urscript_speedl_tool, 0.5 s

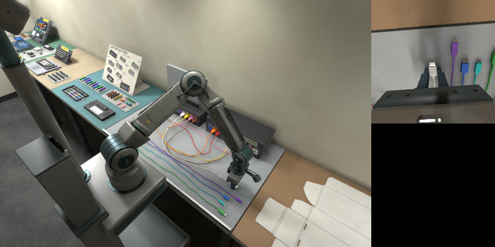R 229 878 556, 0 100 0, -64 0 -77, 19. Base. Camera 890, 0 66 75, 100 1 0

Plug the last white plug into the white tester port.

speedl(in_tool([-0.001, -0.014, -0.094, -0.01, 0.01, -0.46]), a=5)
rq_move(255)
set_base([0.000, 0.000, 0.000])
